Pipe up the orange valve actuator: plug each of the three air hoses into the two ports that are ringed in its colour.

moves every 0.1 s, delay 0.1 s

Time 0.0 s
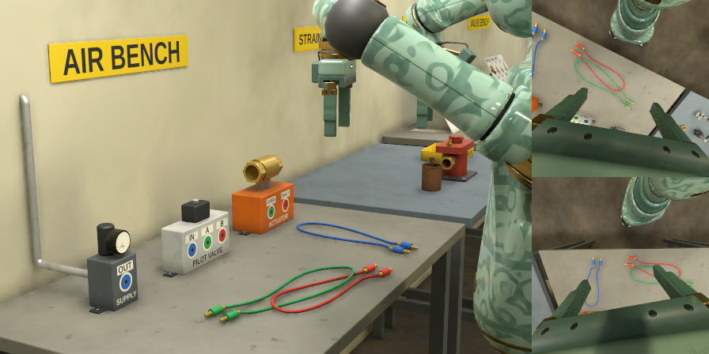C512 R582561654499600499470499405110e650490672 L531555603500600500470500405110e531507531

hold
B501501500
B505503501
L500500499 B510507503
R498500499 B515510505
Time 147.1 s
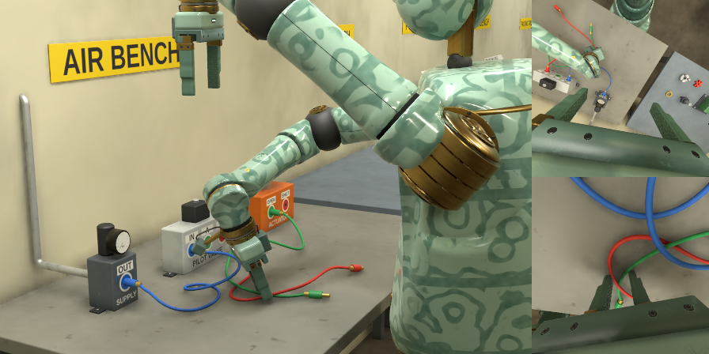C512 R498636617533594509474500596029e531560660 L472534582500600500471500404110e500499519

R537476518500504500500
R538488517500504500500
R531498512500503499500
R521503507500503499500
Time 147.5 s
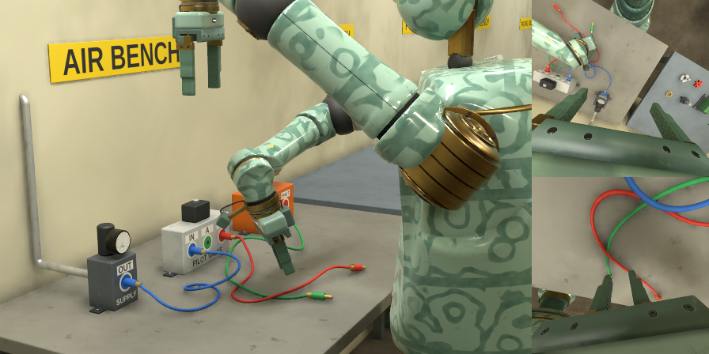C512 R514629624533594507479500598029e543556671 L472534583500600500471500404110e500499519

R511504504
R505502502
R503501501
hold
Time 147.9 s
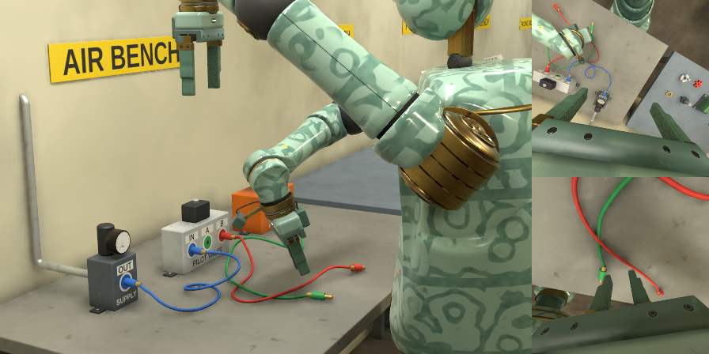C512 R516630625533594507480500598029e545557673 L472534582500600500471500404110e500499519

hold
hold
R502500496500504500500
R504501493500509500500
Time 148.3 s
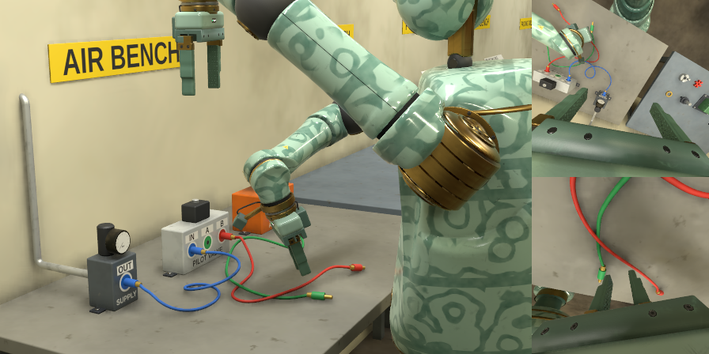C512 R517630625533594506483500598029e545557673 L472534582500600500471500404110e500499519

R506502491500513500500
R507504489500515500500
R507505488500516500500
R507505488499516500500
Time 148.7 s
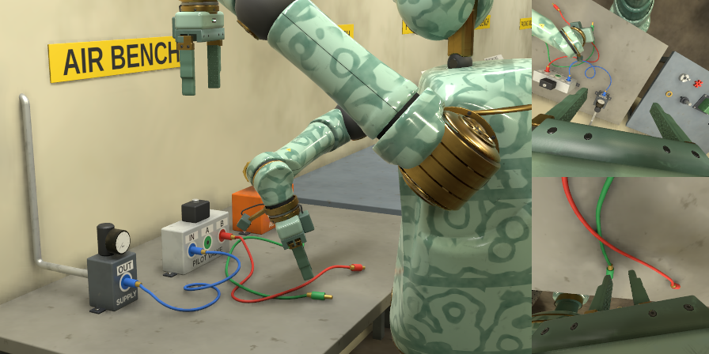C512 R519632621534594499504500600029e547561673 L472534582500600500471500404110e500499519

R507506490499516500500
R506508491500516500500
R504509493500514500500
R502509496500512500500
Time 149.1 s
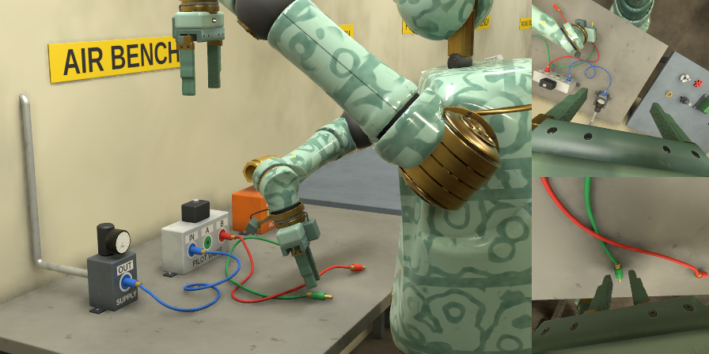C512 R522635617533594491527500596029e550566674 L472534582500600500471500404110e500499519

R503511498
R503513498
R502512499
R501508500
